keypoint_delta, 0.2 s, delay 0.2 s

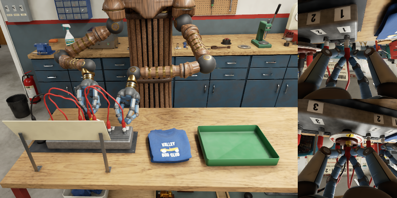R -339 607 933, 10 56 -82, 77 -57 -28, 22, tips 0 -26 179, 26 0 179, 7 15 177, -10 -7 175. L -150 641 887, -17 56 -81, 78 59 23, 18, tips 0 25 178, 25 0 179, 7 -12 175, -12 7 175. Base. Camera 787, -2 51 86, 100 3 0

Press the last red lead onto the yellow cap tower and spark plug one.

R500510502511492496488509505t500500500i500500500m491484491r513510492 L500510502490493498511510504t500500500i500500500m491515491r515491491 B500500500
